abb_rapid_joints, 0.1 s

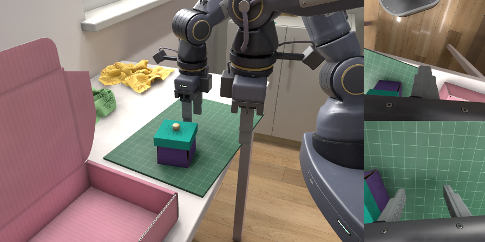R joints 14 22 21 104 -31 62 -128, 438 -233 832, 0 0 -100, -50 -86 0, 60. L joints -46 25 -11 95 -12 73 19, 387 16 928, 0 0 -100, 36 93 0, 0. Torso joints 367. Base. Camera 553 465 1236, -11 -85 -51, -99 14 -2
T_ROB_R: MoveAbsJ [13.9,21.8,20.8,103.7,-31.5,62.0,-127.5], vmax, fine, tool0;
T_ROB_R: g_MoveTo 60.4;
T_ROB_L: MoveAbsJ [-46.3,24.7,-11.2,94.8,-11.9,73.0,19.1], vmax, fine, tool0;
T_ROB_L: g_MoveTo 0.0;
Set_torso [367.3];
Set_base [0.0,0.0,0.0];

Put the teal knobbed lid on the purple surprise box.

T_ROB_R: MoveAbsJ [14.1,23.8,19.8,105.4,-33.3,58.3,-126.2], vmax, fine, tool0;
T_ROB_L: MoveAbsJ [-46.3,24.6,-11.2,94.9,-11.9,72.9,19.1], vmax, fine, tool0;
T_ROB_L: g_MoveTo 0.1;
